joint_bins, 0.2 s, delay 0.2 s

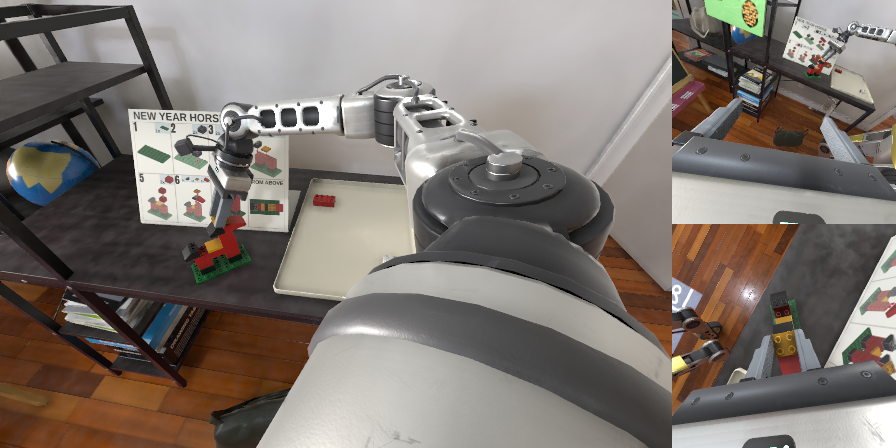R joints 75 65 -84 80 -72 63 -54, 515 -346 141, 22 41 -88, 88 -48 0, 31. L joints -29 47 56 107 124 -88 121, 318 401 276, 53 -78 -34, -82 -57 4, 110. Torso joints 401. Base. Head -62 43. Camera 80 -73 530, 35 -65 -68, -88 -48 0

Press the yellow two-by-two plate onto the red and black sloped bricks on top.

126 127 127 126 128 127 127 0 128 128 128 128 128 128 128 255 128 128 128 128 128 128
